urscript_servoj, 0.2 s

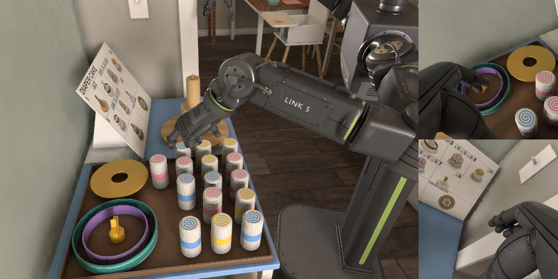R joints 118 44 -95 103 -99 81 -120, 548 -152 1170, 0 0 -100, 100 0 0, 81, tips 13 -10 103, 18 89 104, 3 89 105, -11 90 102, -24 88 86. L joints 63 90 -52 108 83 -67 53, 482 426 1059, 4 -35 -94, -89 -43 13, 81, tips 13 11 103, 20 -89 104, 5 -90 105, -9 -34 56, -18 -33 51. Torso joints 715. Base. Camera 330 942 1447, 19 -79 -59, -97 -23 0
servoj([2.0646, 0.7594, -1.6560, 1.7967, -1.7237, 1.4118, -2.0879]) # right
rq_move(0) # right
set_thumb([0.013, -0.010, 0.103]) # right
set_index([0.018, 0.089, 0.104]) # right
set_middle([0.003, 0.089, 0.105]) # right
set_ring([-0.011, 0.090, 0.102]) # right
set_little([-0.024, 0.088, 0.086]) # right
servoj([1.0978, 1.5641, -0.9048, 1.8810, 1.4499, -1.1772, 0.9241]) # left
rq_move(0) # left
set_thumb([0.013, 0.011, 0.103]) # left
set_index([0.020, -0.089, 0.104]) # left
set_middle([0.005, -0.090, 0.105]) # left
set_ring([-0.009, -0.034, 0.056]) # left
set_little([-0.018, -0.033, 0.051]) # left
set_torso([0.715])
set_base([0.000, 0.000, 0.0000])

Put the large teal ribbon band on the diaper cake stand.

servoj([2.0650, 0.7606, -1.6575, 1.7988, -1.7237, 1.4106, -2.0867]) # right
servoj([1.4992, 1.4432, -1.3297, 1.8589, 1.3592, -1.2077, 0.9653]) # left
set_thumb([0.013, 0.010, 0.103]) # left
set_ring([-0.009, -0.034, 0.057]) # left
set_base([0.000, 0.000, -0.0003])
